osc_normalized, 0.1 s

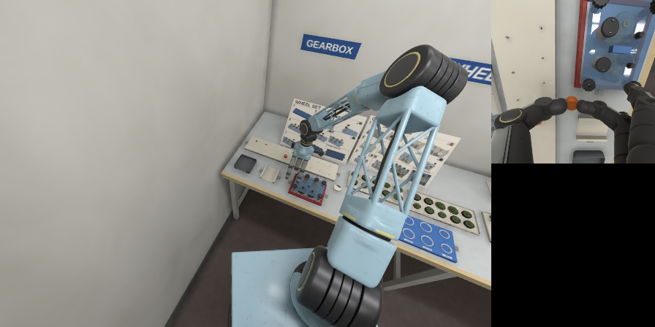R 684 -132 63, -3 2 -100, -88 48 3, 14, tips 0 -22 157, 30 98 175, 0 16 159, -30 99 174. Base. Camera 16 200 930, 63 -3 -78, -5 -100 0

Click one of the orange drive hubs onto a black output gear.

[-0.164, -0.012, 0.002, -0.001, 0.001, 0.136, 1.00, 0.000, 0.000, 0.000, 0.000, -0.006, 0.005, 0.000, 0.000, 0.000, 0.000, -0.010, 0.006, 0.000, 0.000, 0.000]
